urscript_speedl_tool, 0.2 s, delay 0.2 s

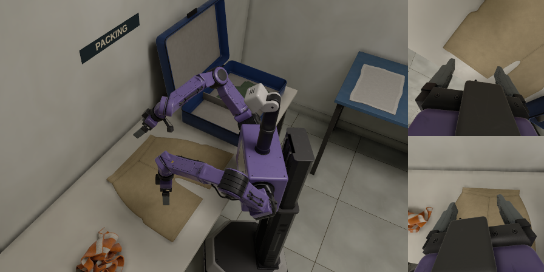R -227 1200 1250, -59 79 17, 28 0 96, 94. L -95 1353 996, 0 100 0, -2 0 100, 94. Base. Camera 1535, 4 70 71, 100 -5 0

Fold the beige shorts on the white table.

speedl(in_tool([0.002, 0.006, 0.002, 0.00, 0.00, 0.00]), a=5) # right
rq_move(0) # right
speedl(in_tool([0.001, 0.002, 0.000, 0.00, 0.00, 0.00]), a=5) # left
rq_move(0) # left
set_base([0.000, 0.000, 0.01])
